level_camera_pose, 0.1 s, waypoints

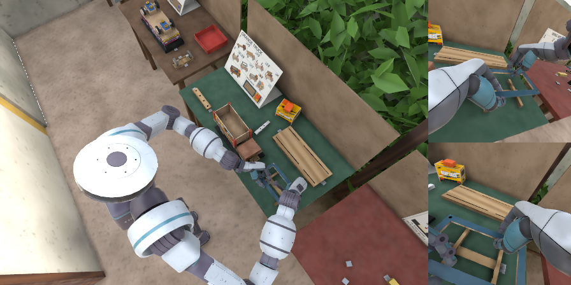R 292 1492 401, -14 97 22, 84 0 54, 3, tips 22 42 153, 24 74 155, 9 55 79. L 154 1496 421, 41 64 -65, -85 0 -53, 4, tips 22 -41 153, 24 -75 154, 9 -55 79. Base. Camera 1574, -8 91 41, 100 9 0
R573873350486597522584500554003t500500500i500500500m500500500 L538874355541564435415500447004t500500500i500500500m500500500 B500500500

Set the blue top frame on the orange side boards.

R573864353486597522584500554001t502515495i502484494 L538865358541564435415500447000t500493498i501505499
